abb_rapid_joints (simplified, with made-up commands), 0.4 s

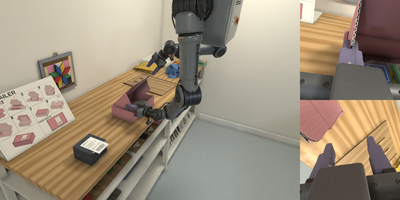R joints -4 35 -46 127 29 -73 -42, 402 -159 1101, 59 2 -81, 76 -37 54, 60. L joints -11 6 -45 62 53 26 28, 401 122 945, 100 0 -5, 0 -100 0, 2. Torso joints 770. Base. Camera -234 1028 1586, 42 -78 -47, -87 -49 3
T_ROB_R: MoveAbsJ [-4.2,35.3,-45.6,127.1,29.2,-73.1,-42.0], v10, fine, tool0;
T_ROB_R: g_MoveTo 59.7;
T_ROB_L: MoveAbsJ [-11.1,5.6,-45.3,62.0,52.8,26.5,27.6], v10, fine, tool0;
T_ROB_L: g_MoveTo 1.6;
Set_torso [770.3];
Set_base [0.0,0.0,0.0];

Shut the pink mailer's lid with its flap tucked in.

T_ROB_R: MoveAbsJ [9.1,29.7,-52.4,123.3,16.0,-86.4,-47.2], v200, fine, tool0;
T_ROB_L: MoveAbsJ [-11.1,5.5,-45.1,62.0,52.8,26.3,27.7], v10, fine, tool0;
T_ROB_L: g_MoveTo 0.0;
Set_base [0.0,-0.1,0.0];
